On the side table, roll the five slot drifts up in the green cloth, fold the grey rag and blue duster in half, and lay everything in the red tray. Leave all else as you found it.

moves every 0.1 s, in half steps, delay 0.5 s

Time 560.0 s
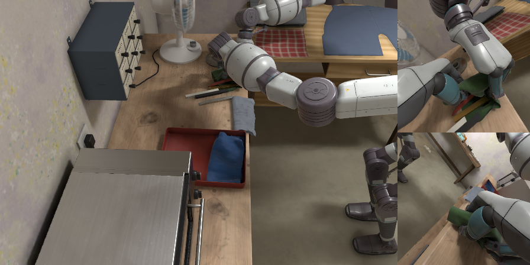C548 R536751563475597497514500401007t521542653i530565654m506574654e644690635 L517746565500600499503499400000t522449651i529432654m506433653e579684446

R499494504i500507499
R499496504m500502500
R498498506
R498500506
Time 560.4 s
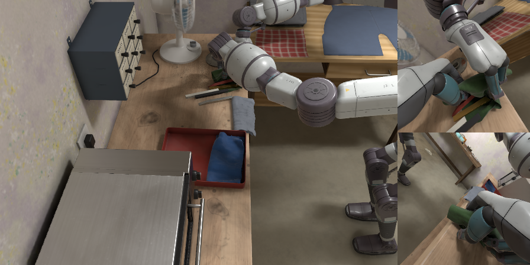C548 R536750565480598498514501401049t521523654i530590656m506593655e642689634 L517746565500600499503499400000t522449651i529432654m506433653e579684446

R498500506
hold
R500500506
R498502506
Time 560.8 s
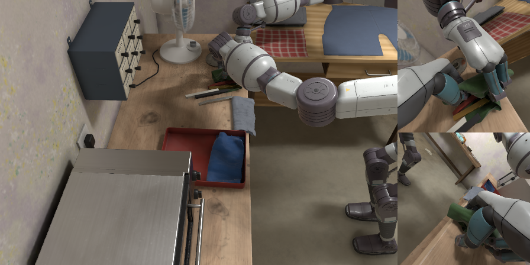C548 R536749566480598498514501401064t521516653i530600654m506600654e642689634 L517746565500600499503499400000t522449651i529432654m506433653e579684446

R498500506
R499500504
R498500506
R498500506
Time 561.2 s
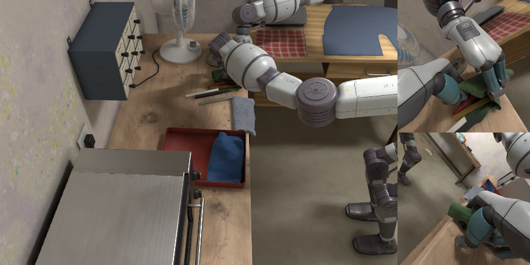C548 R536749567480598498514501401064t521516653i530600654m506600654e642689634 L517746565500600499503499400000t522449651i529432654m506433653e579684446

R499500504
R501498504500502500500e501492502
R503492503e503488505
R504480501500504500500
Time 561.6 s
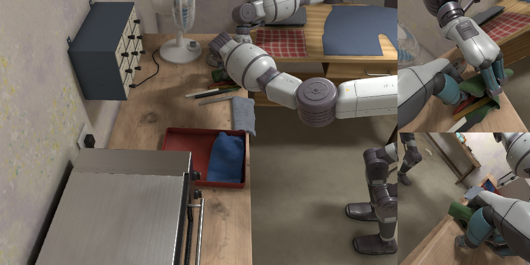C548 R536749568480598498514501401064t521516653i530600654m506600654e642689634 L517746565500600499503499400000t522449651i529432654m506433653e579684446

R508468500500504500500
R512458503498506499500
R519458507496508499500
R522462510496510499500
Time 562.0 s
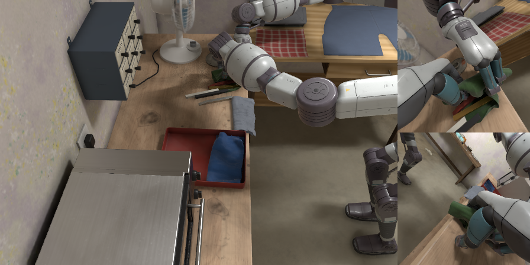C548 R535748569480598498513501401064t521516653i530600654m506600654e643687635 L517746565500600499503499400000t522449651i529432654m506433653e579684446

R528466512495512496500
R531470517491514495500
R529478516491514495500
R524482513492512498500
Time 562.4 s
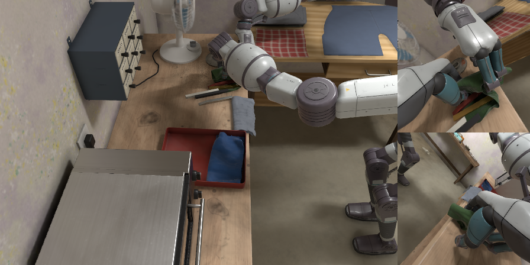C548 R537741570480598498510500400064t521516653i530600654m506600654e646685638 L517746564500600499503499400000t522449651i529432654m506433653e579684446

R516486509494508498500
R511490505496506499500
R507496504
hold
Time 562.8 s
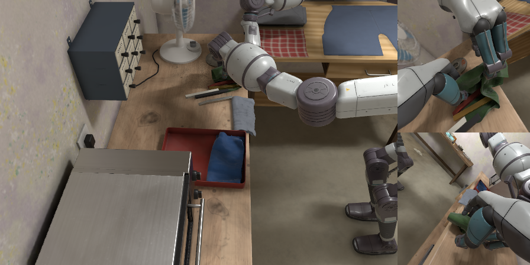C548 R544734573481598495500495400064t521516653i530600654m506600654e654682642 L517746564500600499503499400000t522449651i529432654m506433653e579684446

R500500500
hold
hold
L500498500t501493498i500507498
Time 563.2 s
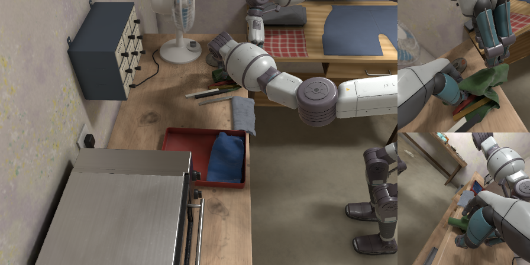C548 R547732574482598493494492400064t521516653i530600654m506600654e658681645 L517746565500600499503499400000t522449651i529432654m506433653e579684446

L501496502t500499499i500502499m500497501
L501492502t500507501i500495500m500493501
L501488502501500498500t500511502i500493501m500492502
L501484504503500497500t500511502i500492501m500494501
L502482507t500506501i500496501
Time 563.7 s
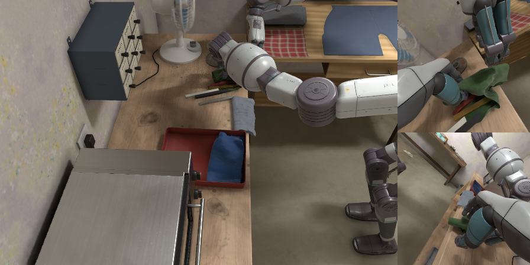C548 R547732574482598493494492401064t521516653i530600654m506600654e658681645 L517746565500600499503499400000t522449652i529432654m506433653e579684446

L504480507501500496500e496484505
L506476510
L507476512499500496500
L506478514500500494500
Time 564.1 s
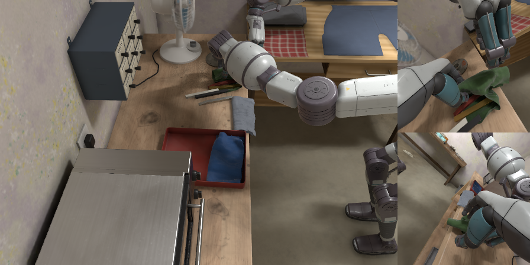C548 R547732574482598493494492400064t521516653i530600654m506600654e658681645 L517743565501600500503500400013t522458653i529425655m506425654e579683447

L505480514
L503486511501500498500
L504490509501500498500
L503492505
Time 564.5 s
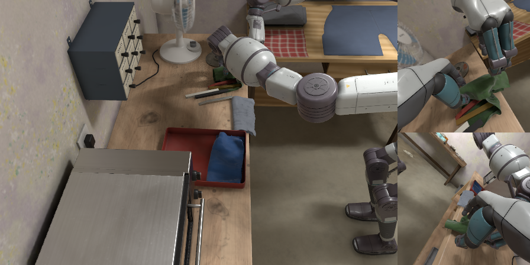C548 R547732574482598493494492400064t521516653i530600654m506600654e658681645 L519739567504600500503500400016t522460653i529424655m506424654e579680448

hold
hold
hold
hold
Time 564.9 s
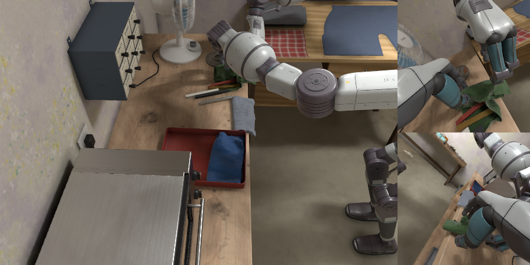C548 R547732574482598493494492400064t521516653i530600654m506600654e658681645 L520735570506600500503500400016t522460653i529424655m506424654e579679451

hold
hold
hold
hold
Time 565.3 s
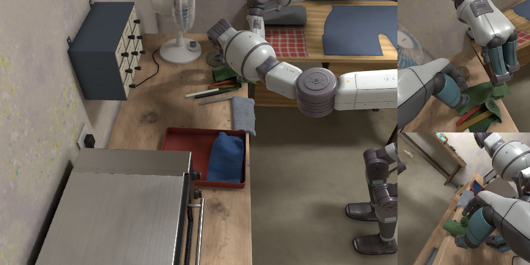C548 R547732574482598493494492400064t521516653i530600654m506600654e658681645 L520735570506600500503500400016t522460653i529424655m506424654e579679451

R505494505499504498500 L500500500504500499500t500502500i500498500m500497500
R509488511497508497500e516486511 L502502501508500500500t500506500i500494500m500494500
R514482516495514496500 L505504497510502501500t500509500i500491500m500491500
R518476519493518496500 L505506495514502502500t500511500i500489500m500489500
R524468527489524495500 L505504495520502503500t500511500i500489500m500489500
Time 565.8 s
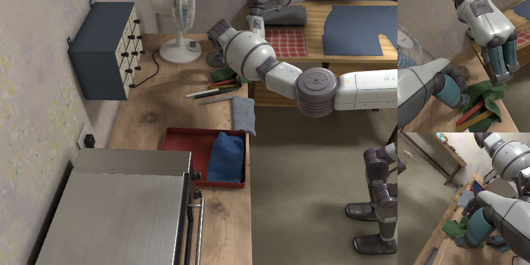C548 R547732574482598493494492400064t521516653i530600654m506600654e658681645 L520735570506600500503500400016t522460653i529424655m506424654e579679451

R528466533489528495500 L507508496522502504500t500508500i500492500m500492500
R530466535489530495500 L509508496522502502500t500505500
R530468535489530495500 L509508496524504502500
R529470537488530497500 L507510496524504502500e513546466
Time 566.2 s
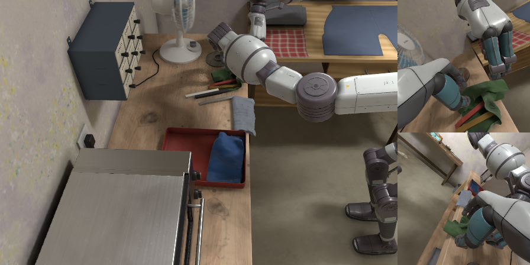C548 R550728577484598491485489402064t521516653i530600654m506600654e663678647 L521735570506600508502508400034t522469653i530415655m506415654e579683447

R529472537490532497500 L507512496524504502500e514546471
R531472538490534497500 L507510496524502502500e518548474
R531472538490532497500 L509510496524502502500
R528476535492528500500 L509508498520504501500
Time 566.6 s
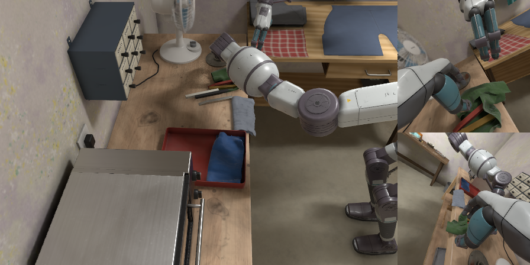C548 R556721584486598487464482409064t521516653i530600654m506600654e676672652 L522737570504597524500524403050t521477653i530407655m506407654e581692438

R523482529494524500500 L507508498516504502500
R517486523494518498500 L502506499514502502500
R510490515496512499500 L502506499510500501500
R504496507498506499500 L502508501
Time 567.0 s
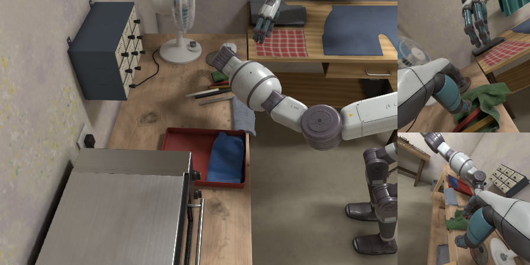C548 R563715592484597483443477421064t521516653i530600654m506600654e691665656 L524738570503591541497541409050t521477653i530407655m506407654e584702433

L501512502
L501520504
L500522506
L502522509
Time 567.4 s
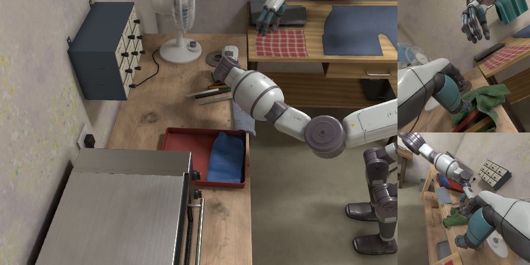C548 R566712597482597482432474431064t521516653i530600654m506600654e700660657 L525739570503587550496550413050t521477653i530407655m506407654e588709431

L505520512
L506518516
L505514520
L504510522
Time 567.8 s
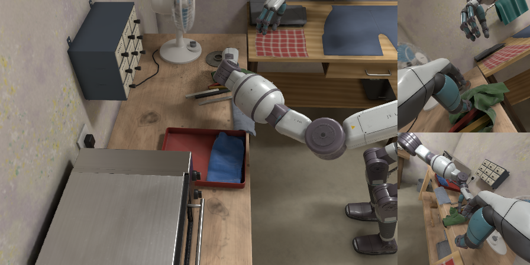C548 R567712597482597481432474432064t521516653i530600654m506600654e700659657 L525743570503587550496550414050t521477653i530407655m506407654e589711432

L504506524e499496518
L506504524t500501500e497494518
L506500524
L504500524
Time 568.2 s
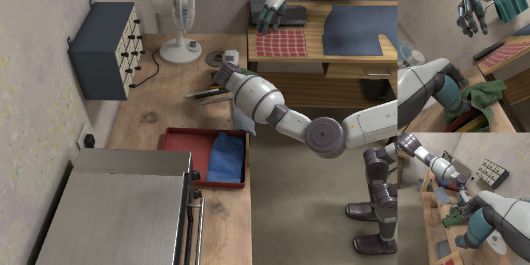C548 R567712597482597481432474432064t521516653i530600654m506600654e700659657 L526746574503587550496550414049t521476653i530407655m506407654e590712436

L504500524
L504500522
L503500519
L501500513
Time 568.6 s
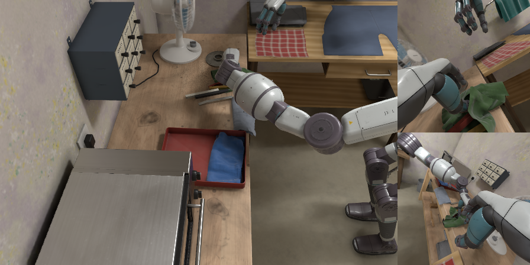C548 R566712597482597481432474432064t521516653i530600654m506600654e700659657 L527747579503587550496550413050t521477653i530407655m506407654e589712440

L500500508
hold
hold
hold
